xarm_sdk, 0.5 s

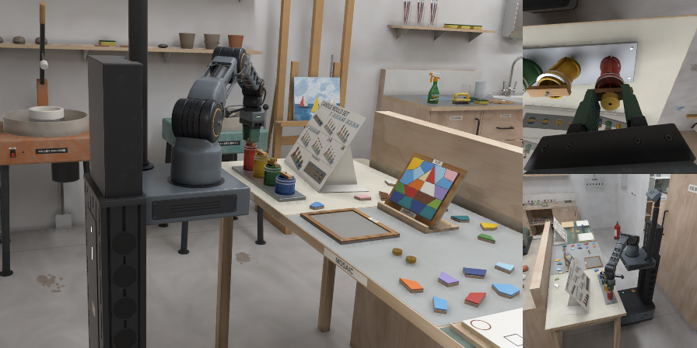R 437 472 986, 0 -1 -100, -11 99 -1, 35. Base. Camera -442 -1441 1426, 42 87 -27, 90 -42 5
arm.set_servo_cartesian([436.5, 471.9, 986.1, -179.6, 0.0, -173.4])
arm.set_gripper_position(314)
base.move(0.0, 0.0, 0.0)

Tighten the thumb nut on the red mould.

arm.set_servo_cartesian([436.8, 471.9, 985.4, -179.5, -0.1, -146.2])
arm.set_gripper_position(0)
base.move(-0.1, 0.0, 0.0)
